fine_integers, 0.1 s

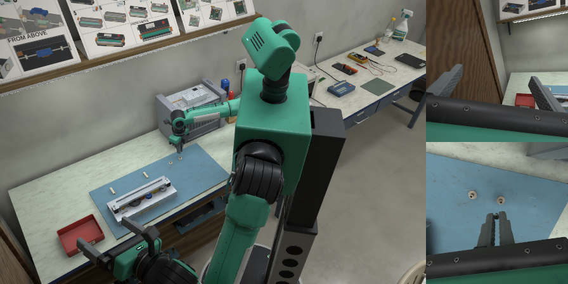R 462 -391 85, 1 -1 -100, -38 -93 1, 8. L 397 464 623, 89 -45 -7, -44 -82 -38, 110. Base. Camera 101 849 1278, 11 -74 -66, -99 -17 2
46239,-39130,8506,30741,-6033,206,795,39739,46447,62335,20590,-9338,21040,11000,0,0,0

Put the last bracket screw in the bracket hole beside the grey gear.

46373,-35371,11249,30792,-6162,108,0,39732,46457,62340,20584,-9341,21049,11000,-4,-2,-3
